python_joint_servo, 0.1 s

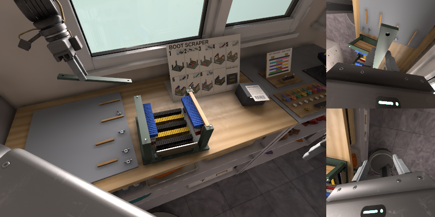R joints 124 46 -119 129 -72 15 16, 422 -305 226, 0 0 -100, -44 -90 0, 68. L joints 146 64 -134 108 -84 37 80, 414 442 311, -5 -28 -96, 74 63 -22, 29. Torso joints 738. Base. Camera 122 30 630, 61 25 -76, 38 -93 0
right.servo_j([2.159, 0.794, -2.079, 2.254, -1.265, 0.265, 0.280])
right.gripper.move(0.068)
left.servo_j([2.540, 1.122, -2.332, 1.881, -1.459, 0.653, 1.397])
left.gripper.move(0.029)
torso.move(0.738)
base.move(0.000, 0.000, 0.000)

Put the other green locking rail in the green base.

right.servo_j([2.156, 0.796, -2.080, 2.253, -1.264, 0.262, 0.278])
left.servo_j([2.554, 0.979, -2.309, 1.958, -1.391, 0.806, 1.559])
left.gripper.move(0.000)
